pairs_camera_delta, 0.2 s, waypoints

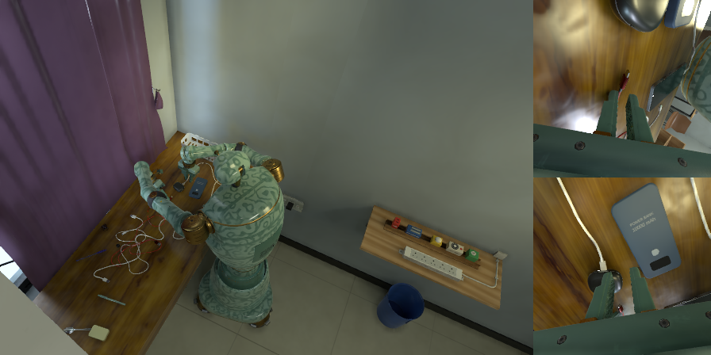R -434 7 2173, -17 65 75, 86 47 -22, 22. L -552 118 2147, 53 77 36, 66 -10 -75, 12. Base. Camera 2120, 12 -59 -80

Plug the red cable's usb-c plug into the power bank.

R: position x=+0 y=+0 z=+0 | L: position x=+0 y=+0 z=+0 rotation rx=+0.0 ry=+0.0 rz=+0.0 grip=+1 | base forward=+0 left=+0 turn_left=+0.0
